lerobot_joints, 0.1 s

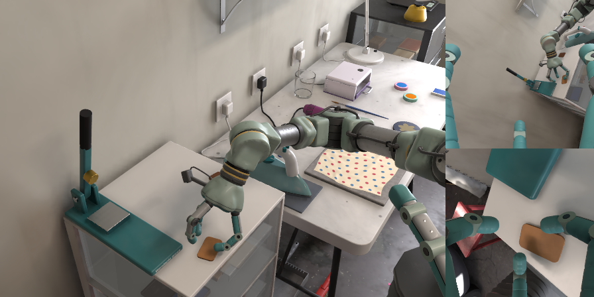R joints 30 65 -23 113 -126 81 -29, 509 -343 36, 49 37 -79, -63 -47 -61, 54, tips 0 -35 136, 30 17 136, -31 18 136. L joints 66 29 -4 128 -102 90 -130, 366 71 432, 12 -99 -7, -91 -8 -42, 142, tips 0 82 147, 71 -41 147, -71 -41 147. Torso joints 342. Camera 583 337 792, -14 -79 -59, -99 16 1
{"right_j1.pos": 29.6, "right_j2.pos": 65.5, "right_j3.pos": -23.0, "right_j4.pos": 112.6, "right_j5.pos": -126.3, "right_j6.pos": 80.7, "right_j7.pos": -28.8, "right_grip.pos": 38, "right_thumb_x.pos": 0.0, "right_thumb_y.pos": -34.9, "right_thumb_z.pos": 135.9, "right_index_x.pos": 30.0, "right_index_y.pos": 17.3, "right_index_z.pos": 135.6, "right_middle_x.pos": -30.6, "right_middle_y.pos": 17.6, "right_middle_z.pos": 136.2, "left_j1.pos": 66.5, "left_j2.pos": 28.7, "left_j3.pos": -4.0, "left_j4.pos": 127.6, "left_j5.pos": -101.6, "left_j6.pos": 89.6, "left_j7.pos": -129.8, "left_grip.pos": 100, "left_thumb_x.pos": 0.0, "left_thumb_y.pos": 82.0, "left_thumb_z.pos": 146.6, "left_index_x.pos": 71.1, "left_index_y.pos": -41.0, "left_index_z.pos": 146.5, "left_middle_x.pos": -71.1, "left_middle_y.pos": -41.0, "left_middle_z.pos": 146.5, "t1.pos": 341.5}

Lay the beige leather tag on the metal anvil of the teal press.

{"right_j1.pos": 30.2, "right_j2.pos": 65.2, "right_j3.pos": -23.4, "right_j4.pos": 112.1, "right_j5.pos": -125.4, "right_j6.pos": 81.0, "right_j7.pos": -30.6, "right_grip.pos": 38, "right_thumb_x.pos": 0.0, "right_thumb_y.pos": -35.0, "right_thumb_z.pos": 135.9, "right_index_x.pos": 30.2, "right_index_y.pos": 17.5, "right_index_z.pos": 135.7, "right_middle_x.pos": -30.6, "right_middle_y.pos": 17.6, "right_middle_z.pos": 135.6, "left_j1.pos": 66.5, "left_j2.pos": 28.7, "left_j3.pos": -4.0, "left_j4.pos": 127.6, "left_j5.pos": -101.6, "left_j6.pos": 89.6, "left_j7.pos": -129.8, "left_grip.pos": 100, "left_thumb_x.pos": 0.0, "left_thumb_y.pos": 82.0, "left_thumb_z.pos": 146.6, "left_index_x.pos": 71.1, "left_index_y.pos": -41.0, "left_index_z.pos": 146.5, "left_middle_x.pos": -71.1, "left_middle_y.pos": -41.1, "left_middle_z.pos": 146.5, "t1.pos": 341.5}
